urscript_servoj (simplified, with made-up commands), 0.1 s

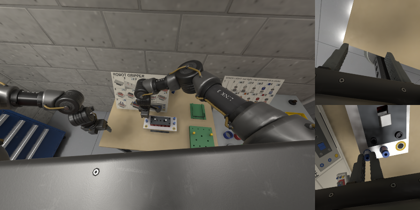R joints 74 -12 -117 69 -62 -7 92, 451 51 89, 0 1 -100, -99 15 0, 11. L joints 82 49 -122 128 -61 -27 -17, 336 317 151, 0 0 -100, 0 -100 0, 76. Torso joints 913. Base. Camera 119 -3 793, 51 -3 -86, -6 -100 0
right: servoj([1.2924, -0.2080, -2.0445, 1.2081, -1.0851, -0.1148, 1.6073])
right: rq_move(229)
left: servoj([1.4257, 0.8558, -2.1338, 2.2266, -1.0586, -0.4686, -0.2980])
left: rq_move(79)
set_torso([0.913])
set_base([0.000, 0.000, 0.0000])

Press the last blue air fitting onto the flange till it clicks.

right: servoj([1.2981, -0.2129, -2.0424, 1.2063, -1.0986, -0.1087, 1.6113])
right: rq_move(190)
left: servoj([1.4232, 0.8549, -2.1343, 2.2261, -1.0572, -0.4717, -0.2979])
set_base([0.000, 0.000, -0.0005])
